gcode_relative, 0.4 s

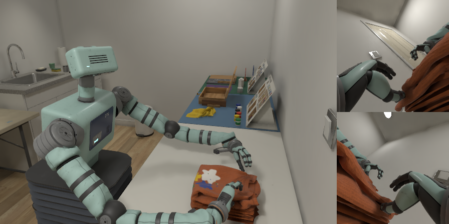R 672 -107 104, 38 72 -57, 27 51 82, 42, tips 13 12 105, 18 66 105, 4 67 105. L 704 74 109, 36 -73 -58, -26 52 -82, 42, tips 13 -12 104, 17 -66 105, 3 -66 105. Base. Camera 662 -855 690, -26 90 -35, 96 27 -3

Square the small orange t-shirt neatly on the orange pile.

T1 G91 G1 X-0.3 Y1.9 Z-4.5 A0.0 B0.0 C0.0 S40.9
T1 M100 (thumb) -0.1 1.2 0.0
T2 G91 G1 X0.3 Y-1.8 Z-5.8 A0.0 B0.0 C0.0 S42.3
